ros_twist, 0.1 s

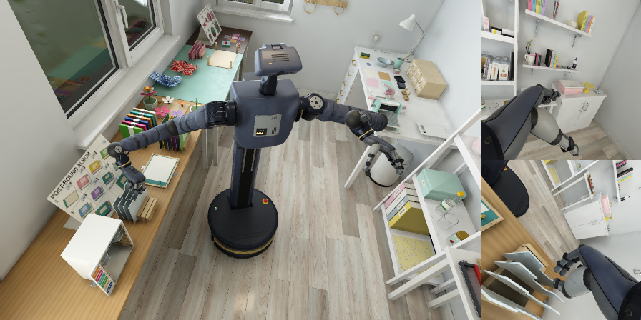R 157 -631 169, 36 -26 -90, 40 91 -10, 9, tips 15 35 124, 24 59 125, 7 59 125, -10 40 66, -21 39 60. L 493 330 551, 78 -23 -58, -41 -89 -20, 96, tips 15 12 123, 21 -106 124, 4 -106 125, -13 -107 122, -28 -104 102. Base. Camera 996 -380 1263, -65 20 -74, 21 97 8

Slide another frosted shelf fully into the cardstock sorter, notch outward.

right_twist: {linear: {x: -0.001, y: -0.002, z: -0.020}, angular: {x: 0.00, y: 0.00, z: 0.00}}
right_gripper: {position: 0.009}
right_thumb: {thumb_x: 0.000, thumb_y: 0.000, thumb_z: 0.000}
right_index: {index_x: 0.000, index_y: 0.000, index_z: 0.000}
right_middle: {middle_x: 0.000, middle_y: 0.000, middle_z: 0.000}
right_ring: {ring_x: 0.000, ring_y: 0.000, ring_z: 0.000}
right_little: {little_x: 0.000, little_y: 0.000, little_z: 0.000}
left_twist: {linear: {x: 0.000, y: 0.000, z: 0.000}, angular: {x: 0.00, y: 0.00, z: 0.00}}
left_gripper: {position: 0.096}
left_thumb: {thumb_x: 0.000, thumb_y: 0.000, thumb_z: 0.000}
left_index: {index_x: 0.000, index_y: 0.000, index_z: 0.000}
left_middle: {middle_x: 0.000, middle_y: 0.000, middle_z: 0.000}
left_ring: {ring_x: 0.000, ring_y: 0.000, ring_z: 0.000}
left_little: {little_x: 0.000, little_y: 0.000, little_z: 0.000}
cmd_vel: {linear: {x: 0.000, y: 0.000}, angular: {z: 0.00}}
